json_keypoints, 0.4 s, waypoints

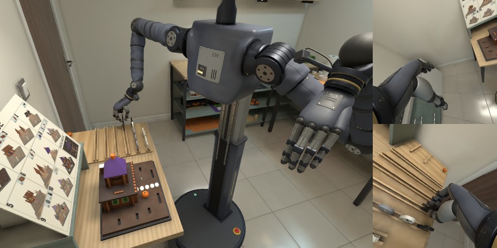R 267 -506 84, 0 0 -100, 91 -41 0, 14, tips 15 30 125, 24 56 126, 6 61 126, -10 40 66, -21 40 59. L 288 426 448, 0 0 -100, -100 0 0, 96, tips 15 12 123, 21 -106 124, 4 -106 125, -13 -107 122, -28 -104 102. Base. Camera 720 514 731, -58 -61 -54, -73 68 3
{"right": {"points": [267.4, -505.7, 203.5, 251.9, -499.1, 83.5, 282.6, -512.7, 83.5], "thumb": [15.0, 30.0, 124.6], "index": [23.7, 56.3, 125.8], "middle": [6.4, 61.0, 125.5], "ring": [-9.7, 40.1, 66.1], "little": [-21.0, 39.6, 59.4]}, "left": {"points": [288.0, 426.0, 567.7, 229.9, 425.9, 447.7, 345.9, 425.9, 447.6], "thumb": [15.0, 12.0, 123.1], "index": [21.1, -105.7, 124.2], "middle": [4.0, -106.2, 125.3], "ring": [-12.6, -106.9, 121.5], "little": [-28.2, -104.4, 102.2]}, "base": [0.0, 0.0, 0.000]}

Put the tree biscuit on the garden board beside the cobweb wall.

{"right": {"points": [267.5, -505.6, 201.5, 258.1, -501.9, 81.5, 276.4, -509.9, 81.5], "thumb": [15.0, 33.7, 124.7], "index": [24.0, 52.0, 126.0], "middle": [6.4, 51.0, 125.7], "ring": [-9.8, 40.1, 65.7], "little": [-20.8, 39.6, 59.6]}, "left": {"points": [288.5, 426.0, 567.7, 230.4, 426.0, 447.8, 346.4, 425.9, 447.7]}, "base": [0.0, -0.1, 0.000]}
